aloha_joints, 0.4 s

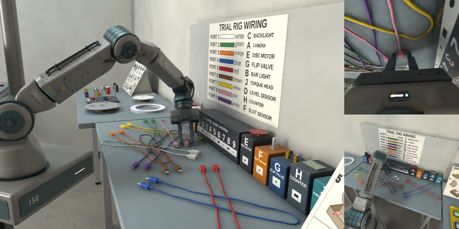R joints -41 53 26 77 -46 79 155, 452 417 868, 23 -45 -86, 95 29 10, 30. Torso joints 474. Base. Camera 768 -618 1237, -33 91 -24, 94 34 0
[-0.718, 0.921, 0.462, 1.342, -0.812, 1.386, 2.713, 0.27, 0.474, 0.000, 0.000, 0.000]

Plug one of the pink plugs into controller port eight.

[-0.719, 0.928, 0.461, 1.334, -0.808, 1.390, 2.706, 0.00, 0.474, 0.000, 0.000, 0.000]
